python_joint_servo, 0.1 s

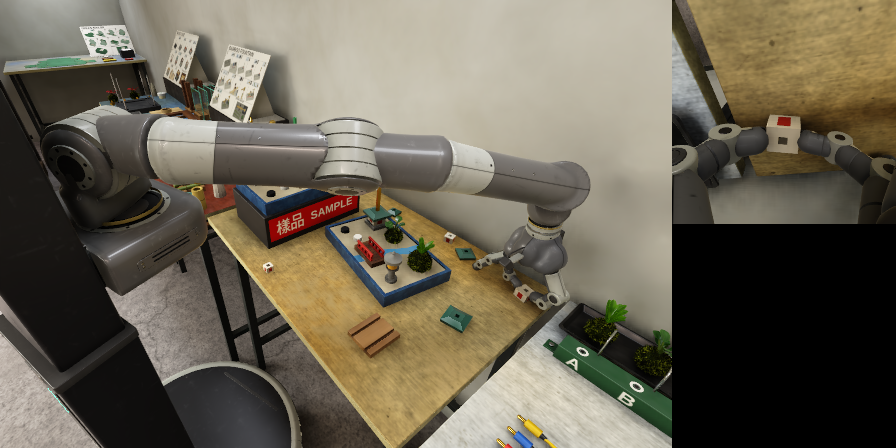R joints 67 85 50 33 -76 79 -121, 526 -651 13, 8 -9 -99, 55 84 -3, 26, tips 0 -26 158, 30 117 164, 0 22 160, -30 112 167. Torso joints 783. Base. Camera -175 -585 581, 70 44 -56, 54 -84 0
arm.servo_j([1.174, 1.491, 0.872, 0.570, -1.324, 1.375, -2.108])
arm.gripper.move(0.026)
arm.move_thumb(0.000, -0.026, 0.158)
arm.move_index(0.030, 0.117, 0.164)
arm.move_middle(0.000, 0.022, 0.160)
arm.move_ring(-0.030, 0.112, 0.167)
torso.move(0.783)
base.move(0.000, 0.000, 0.000)

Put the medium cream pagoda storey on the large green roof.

arm.servo_j([1.185, 1.464, 0.868, 0.606, -1.323, 1.372, -2.091])
arm.gripper.move(0.011)
arm.move_thumb(0.000, -0.023, 0.156)
arm.move_index(0.030, 0.108, 0.169)
arm.move_middle(0.000, 0.018, 0.158)
arm.move_ring(-0.030, 0.104, 0.172)
